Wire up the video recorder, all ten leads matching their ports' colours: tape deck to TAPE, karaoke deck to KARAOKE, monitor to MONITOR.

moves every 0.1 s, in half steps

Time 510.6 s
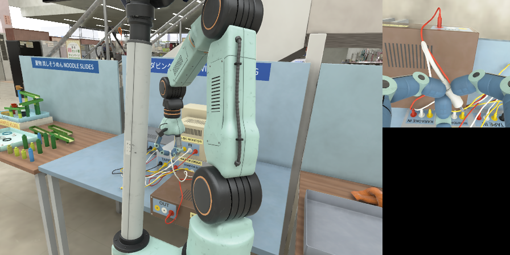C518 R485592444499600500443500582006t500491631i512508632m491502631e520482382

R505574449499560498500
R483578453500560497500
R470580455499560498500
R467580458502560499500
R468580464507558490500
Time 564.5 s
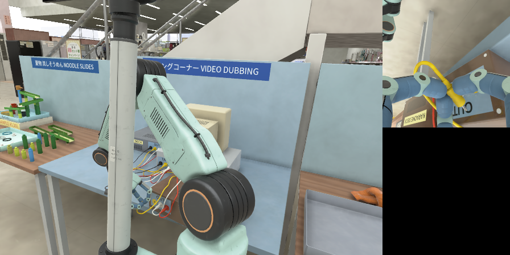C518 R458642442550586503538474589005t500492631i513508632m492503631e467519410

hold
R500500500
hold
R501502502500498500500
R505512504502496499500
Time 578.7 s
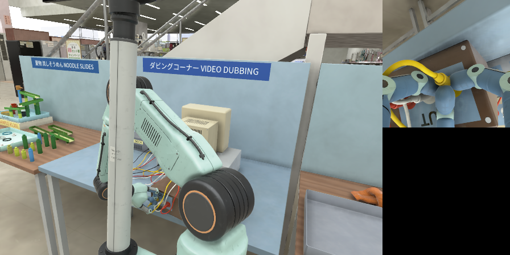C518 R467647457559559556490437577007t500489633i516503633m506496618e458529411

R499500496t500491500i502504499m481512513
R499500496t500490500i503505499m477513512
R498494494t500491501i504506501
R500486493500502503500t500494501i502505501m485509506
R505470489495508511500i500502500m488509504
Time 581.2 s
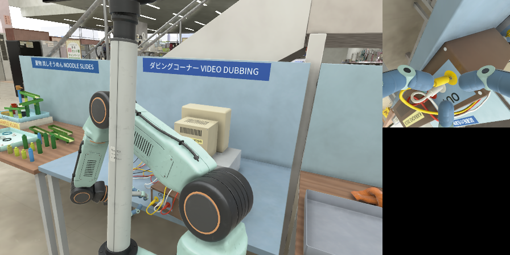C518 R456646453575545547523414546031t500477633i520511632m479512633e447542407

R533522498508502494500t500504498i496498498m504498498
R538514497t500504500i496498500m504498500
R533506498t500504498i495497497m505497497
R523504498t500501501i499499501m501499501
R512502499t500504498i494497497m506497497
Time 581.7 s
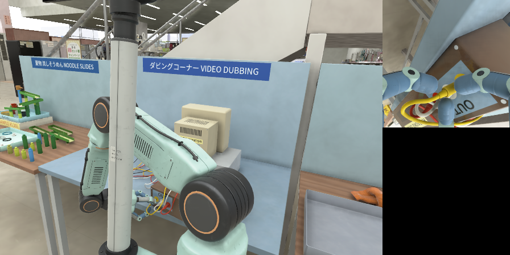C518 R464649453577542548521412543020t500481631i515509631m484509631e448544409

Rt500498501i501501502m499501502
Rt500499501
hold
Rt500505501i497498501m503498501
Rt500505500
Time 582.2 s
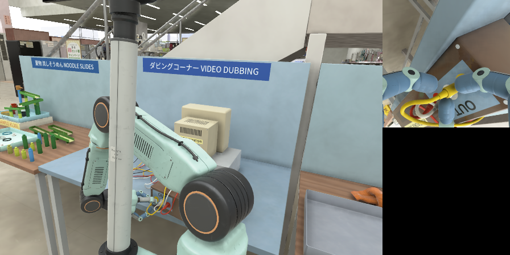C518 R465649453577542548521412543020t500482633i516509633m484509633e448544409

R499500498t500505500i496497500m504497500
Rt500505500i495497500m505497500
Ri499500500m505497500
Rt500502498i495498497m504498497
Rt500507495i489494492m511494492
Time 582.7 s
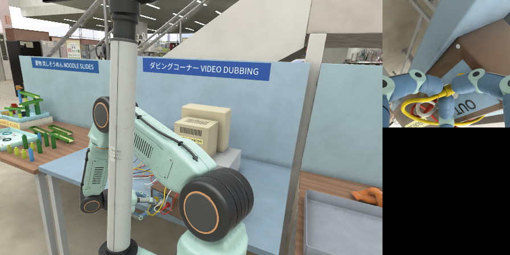C518 R464649452577542548521412543011t500487634i513507634m488507634e448544409

Rt500510493i485492490m513492489
Ri485492490m514492489
Rt500510493i485493490m516491488
Rt500511492i484494489m518490486
Ri484496489m518489485
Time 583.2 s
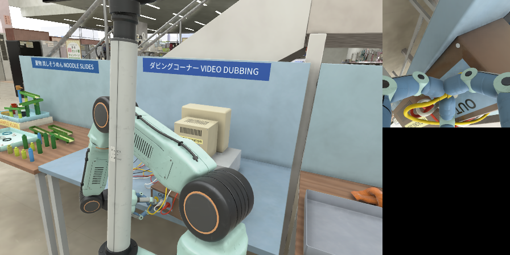C518 R464649452577541548521412543005t500492631i509499630m488508634e448544409

Rt500509493m518488485
R500502503
Ri486498490
R501500504498498501500
R500498507495498504500
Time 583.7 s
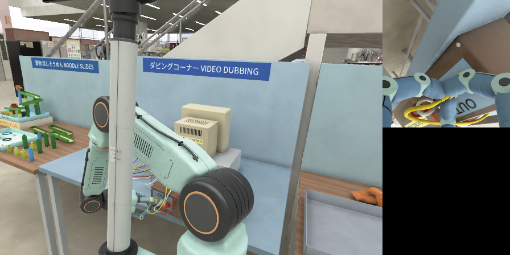C518 R465649452577542548521412543004t500492630i508499630m489509633e448544409

R501498509492498506500
R501498509489496505500
R503498508491496504500
R501500509494498505500
R501500509
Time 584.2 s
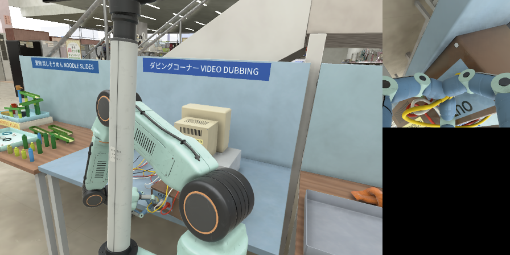C518 R465648453574548547523416549004t500492630i508499630m488508633e450540410

R502500506497500502500
R502502506
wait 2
Rt500509494i485497489m520487484
R501504509
R503504510
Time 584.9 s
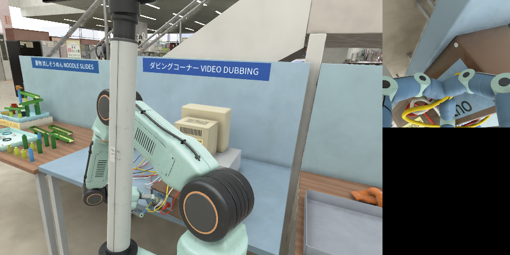C518 R465648453574549546524417550004t500492630i508499630m488508633e451539410

R505504514
R507504517
R509504519
R507504517
hold
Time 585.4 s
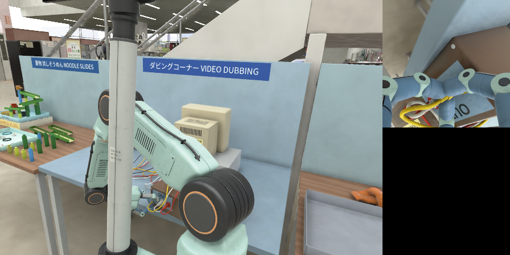C518 R465648455574549546524417550004t500492630i508499630m488508633e451539411

R505504511
hold
hold
R507504512
R508504514
R505502511
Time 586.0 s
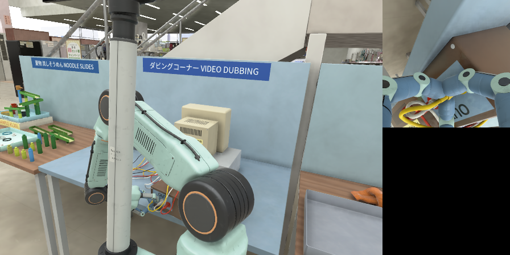C518 R466648455574549546524417550004t500492630i508498630m488507633e452539411

R505500504i485496489
R502500499t500508495i487498491m518489486
R500500497t500499499i496504497m508495493
R496500495t500490502i506510502m497501498
R492500493t500488503i509511503m494503500
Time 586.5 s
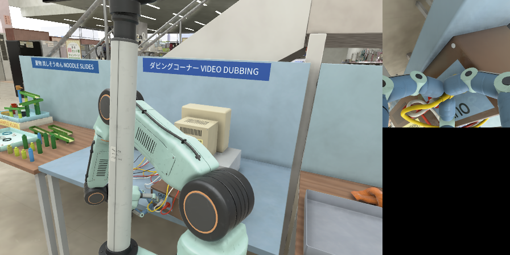C518 R465648454574549546524417550008t500489630i510499630m488508632e451539411

R485498493t500489502i510512503m493503500
R478496494t500495501i507508502
R472490496496500505500t500499500i502503501m498501500
R466484498491502511500i499500500
R469474498486504515500
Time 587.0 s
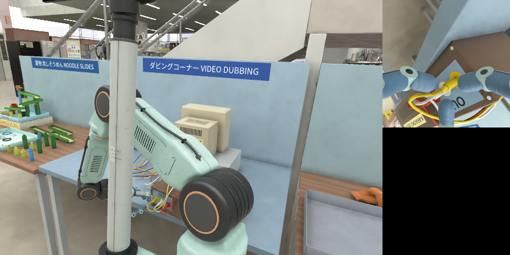C518 R458645453571555543529421554026t500479633i518511633m482511632e450536408

R477460499485504516500
R486456501486504515500
R493462500490504510500
R496478501494502505500
R498492501
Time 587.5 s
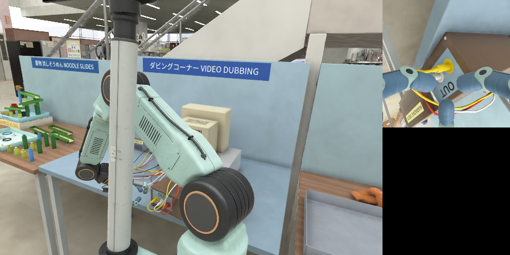C518 R455637452567566536537429560026t500479633i518511633m482511632e456525406

hold
hold
R497506512497504502500
R490514527494510502500
R485522543490514503500
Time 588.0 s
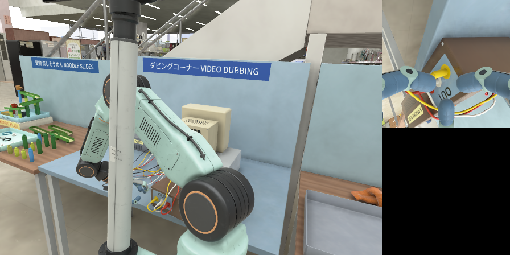C518 R453639456568567530541432560026t500479633i518511633m482511632e456528408

R481528556486518505500
R486530562486520505500
R493530562485518503500
R506528560485518503500
R520524557488518504500
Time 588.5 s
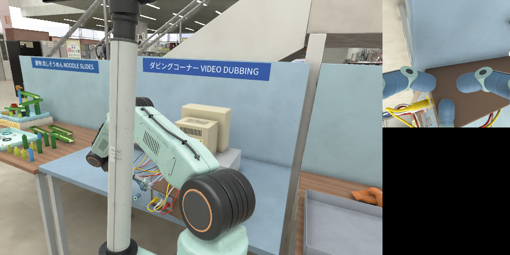C518 R452647472569572508555442560026t500479633i518511633m482511632e458546420

R529520540492512503500
R533514521495506504500
R523506501498502501500
R513502488
R506500488
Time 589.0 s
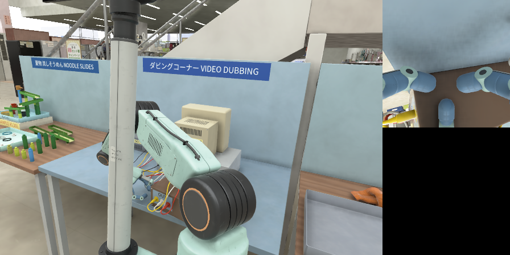C518 R458649474568573502558445560026t500479633i518511633m482511632e462549424

hold
hold
R505500489
R509500481
R512500476m497499501
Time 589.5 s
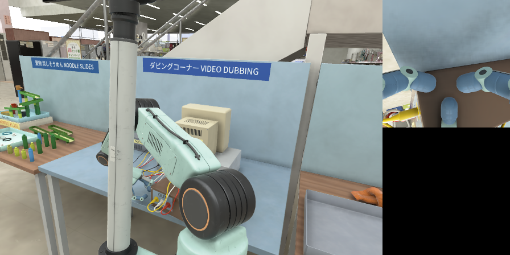C518 R458649472568573502558445560023t500479633i518511633m487512631e462547424

R516502474
R517502473m493499503
R519502471m490497503
R519502469m488497504
R520502470m487497504
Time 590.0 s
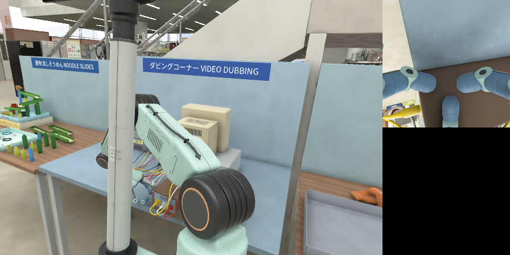C518 R461649467569572501557445561022t500479633i518511633m489511631e462544422

Rm487499504
R512504489m485500505
Rm484499505
R508502494m484499504
Rm484499504
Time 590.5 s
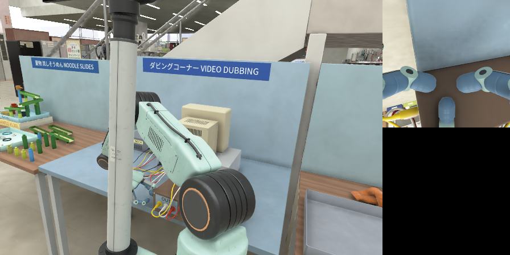C518 R462649465569573502557444560023t500479633i518511633m484509632e463542422

Rm485500504
Rm486501504
hold
Rm488502504
hold
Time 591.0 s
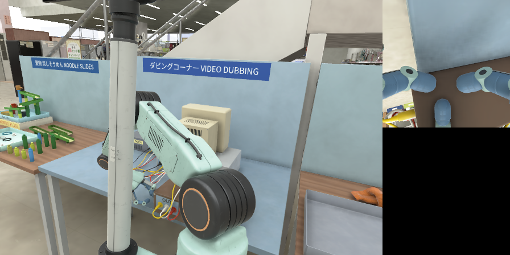C518 R462649465568573502558445560026t500479633i518511633m479507633e463541422

Rm490503503
Rm491503503
Rm492503503
Rm494503502
Rm495504502
Rm496505502
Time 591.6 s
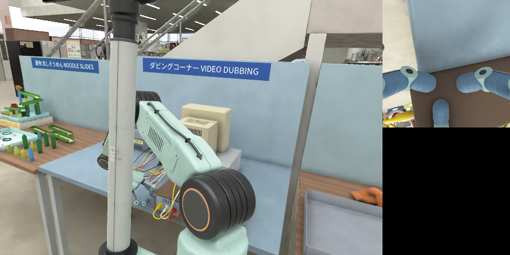C518 R462649465568573502558444560028t500479633i518511633m477506634e463541422

Rm497505502
R500496500m498506501
R488480507m499506501
R475458513m500505501
R473422510m504501499
R484394502m505499498
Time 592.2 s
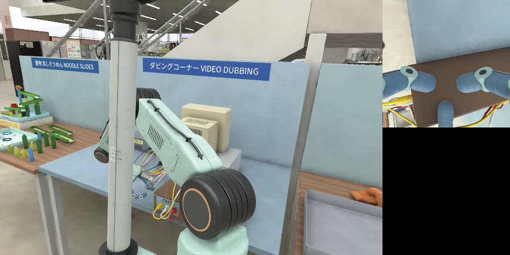C518 R458640466568573502558445560029t500479633i518511633m477513635e463537420

R510382490498500501500m505498498
R537390480497500502500
R568410470490498510500
R593434464480496517500
R609456463476498525500
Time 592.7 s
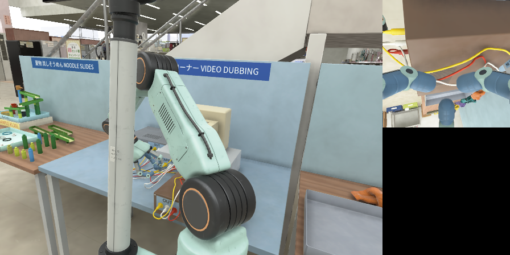C518 R471614460562578498561454565026t500479633i518511633m482511633e478512411

R617472464475500530500
R618488465479502533500
R622496468483504535500
R621502469489504535500
R621504469496506535500
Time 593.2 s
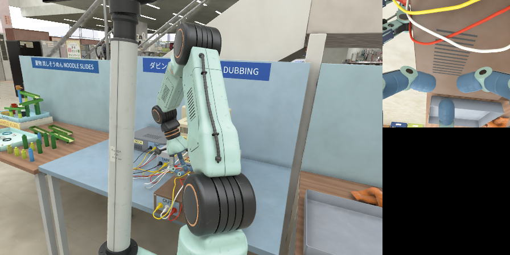C518 R503611451535592483571486570025t500479633i518511633m482511633e505495402

R621506469503508535500
R620508467508510531500
R620514467513510525500
R618522468515510521500
R614530469516512515500
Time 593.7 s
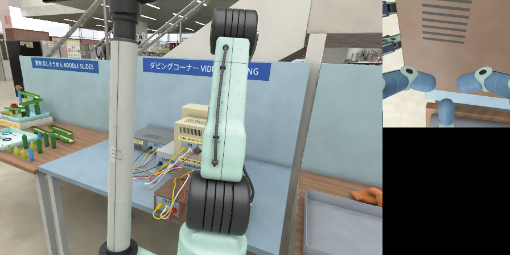C518 R534615442506599490578502563025t500479633i518511633m482511633e524489391

R615536471517512510500
R615544471514512505500
R608554471511512502500
R597572476506510501500
R579584482501506502500
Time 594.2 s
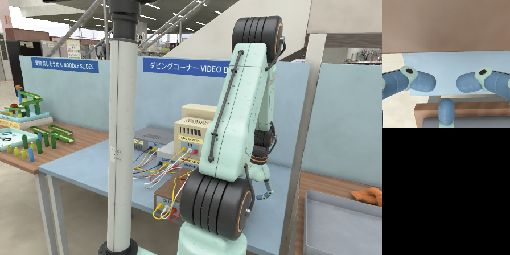C518 R564628435499600501585500553025t500479633i518511633m482511633e540494394

R546592491
R512590499499502498500
R494576505
R489556505
R491538504
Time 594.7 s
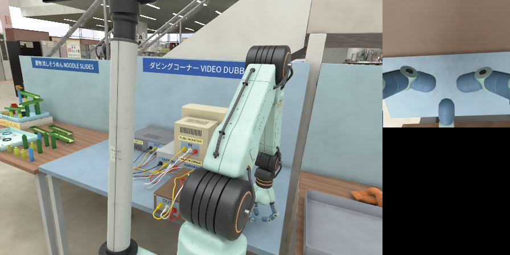C518 R569650435499600501586501552025t500479633i518511633m482511633e551507407

R492526503
hold
R498504501
hold
hold
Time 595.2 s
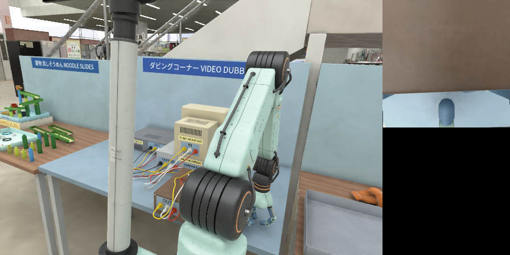C518 R568653435499600501586501552025t500479633i518511633m482511633e552510409

R492498503
R484498509
R476500515
R471500518500498500500
R467500522
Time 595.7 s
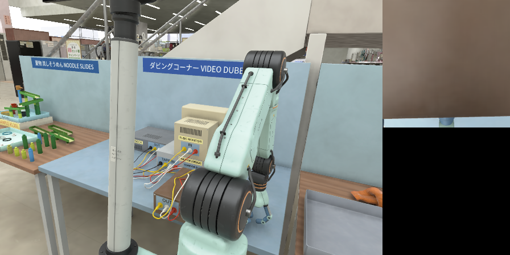C518 R564653437498600501584501554024t500481632i518511633m482511633e550510410

R463500527499502498500
R460500529
R461500528498504497500t500497501i501499500
R462498530
R464498529496502498500i503498501
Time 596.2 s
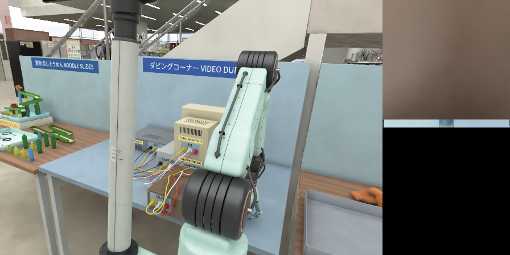C518 R556653443497600503583501555024t500481633i515512632m482511633e545510413

R462498530t500497500i504498500
R461498528
R466498525495500496500t500496500i505497500
R474498522i506497501
R482498516i507497501
